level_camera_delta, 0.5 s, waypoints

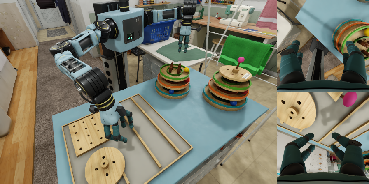R -67 418 282, 31 95 -10, 34 -1 94, 44, tips 18 -30 131, 19 30 131, -19 29 131, -19 -30 131. L 287 331 880, 0 100 0, -23 0 -97, 112, tips 19 66 131, 19 -66 131, -19 -66 131, -19 66 131. Base. Camera 555, -2 63 77, 100 3 0

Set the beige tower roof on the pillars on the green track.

R441549419499507502500i500500500m500500500r500500500 L500500500
